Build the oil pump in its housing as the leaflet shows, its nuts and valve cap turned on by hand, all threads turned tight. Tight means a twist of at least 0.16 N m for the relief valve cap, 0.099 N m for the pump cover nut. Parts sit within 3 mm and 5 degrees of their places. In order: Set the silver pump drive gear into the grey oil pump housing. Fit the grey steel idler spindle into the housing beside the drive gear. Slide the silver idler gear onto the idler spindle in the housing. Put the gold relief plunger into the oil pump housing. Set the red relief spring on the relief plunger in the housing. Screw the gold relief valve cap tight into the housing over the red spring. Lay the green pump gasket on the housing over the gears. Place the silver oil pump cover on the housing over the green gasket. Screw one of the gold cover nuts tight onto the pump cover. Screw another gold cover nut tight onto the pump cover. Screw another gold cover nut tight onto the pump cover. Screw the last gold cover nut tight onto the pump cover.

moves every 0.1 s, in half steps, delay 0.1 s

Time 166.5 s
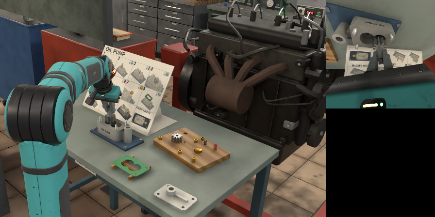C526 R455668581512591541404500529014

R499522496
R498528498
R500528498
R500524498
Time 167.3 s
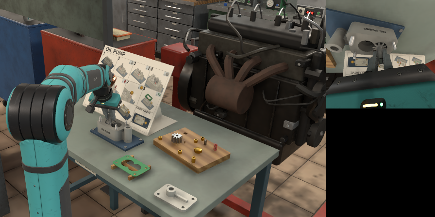C526 R455676581512591541404500529014

R500498498500500500508
hold
hold
R500494498
R501482496
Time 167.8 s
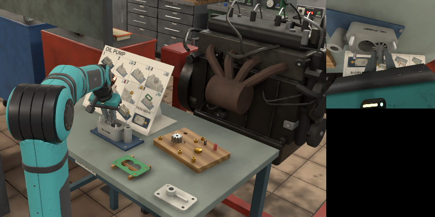C526 R455676581512591540404500529022

R499464496
R499438496
R503420496
R517424493
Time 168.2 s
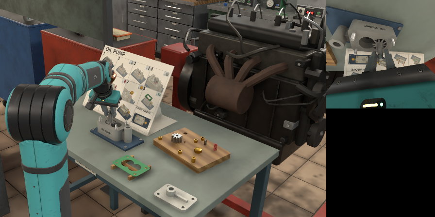C526 R455671580512591540404500529022

R541444486496502501500
R577476475491504503500
R610500466485506504504
R634516460483508505500
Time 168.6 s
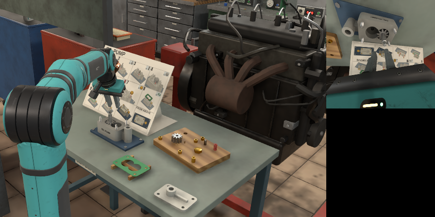C526 R461661579512592539404500529022

R644520455481510505500
R649524454481510507500
R651526452481510507500
R651528452481508507500
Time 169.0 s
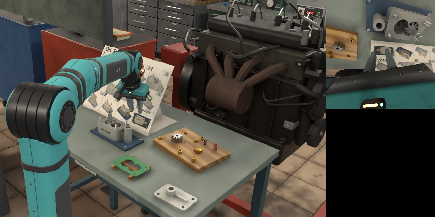C526 R484664572510595528406500534026

R651526452481508505500
R651526454479508505500
R651526454479508505500
R651526454481508507500
